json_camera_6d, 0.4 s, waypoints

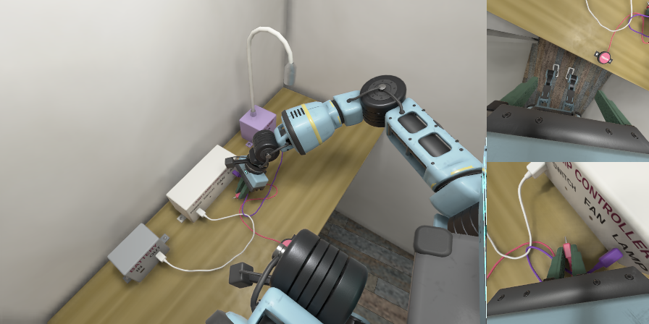R -9 102 846, -34 71 62, -44 -70 56, 13. L 89 232 416, 8 58 81, 44 -75 49, 110. Base. Camera 1582, -8 -58 -81
{"right": {"position": [-0.009, 0.102, 0.846], "rotation": [-0.828, 0.083, -0.555, -0.444, -0.702, 0.557], "gripper": 0.013}, "left": {"position": [0.089, 0.232, 0.416], "rotation": [-0.894, -0.315, 0.318, 0.440, -0.752, 0.491], "gripper": 0.110}, "base": [0.000, 0.000, 0.000]}

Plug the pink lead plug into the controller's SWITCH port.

{"right": {"position": [-0.013, 0.104, 0.835], "rotation": [-0.856, 0.033, -0.516, -0.372, -0.732, 0.571], "gripper": 0.000}, "left": {"position": [0.088, 0.233, 0.416], "rotation": [-0.894, -0.315, 0.318, 0.440, -0.752, 0.491], "gripper": 0.110}, "base": [0.000, 0.000, 0.000]}
